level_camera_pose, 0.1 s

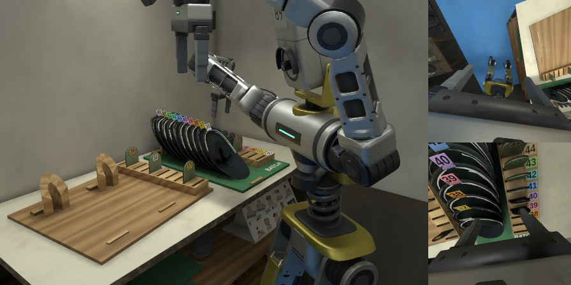R 32 390 1601, -9 99 8, 62 0 79, 85. L -44 96 736, 0 100 0, -36 0 93, 110. Base. Camera 628, 0 31 95, 100 -1 0
R508598650491599508562500579085 L489524434500600500464500593110 B500500500

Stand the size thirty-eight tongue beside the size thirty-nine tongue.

R496597645490599508561500580085
